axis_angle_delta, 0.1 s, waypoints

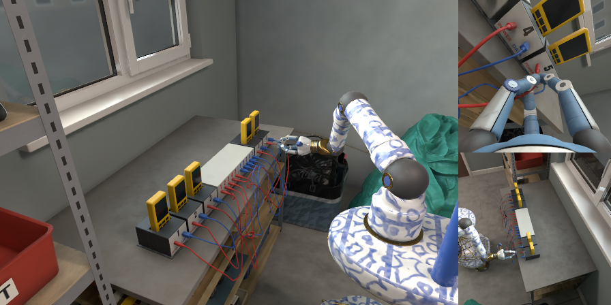R 560 -438 815, 99 3 -14, 9 -87 49, 4, tips 0 3 145, 4 14 149, -9 -9 146. Base. Camera 133 868 1501, 42 -78 -47, -89 -46 -4

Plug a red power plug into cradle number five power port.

position: 0.0 0.0 0.0; gripper: 0.5; thumb: 0.0 0.4 -0.2; index: 0.6 -0.3 0.1; middle: 0.0 0.6 0.1
base: 0.0 0.0 0.1
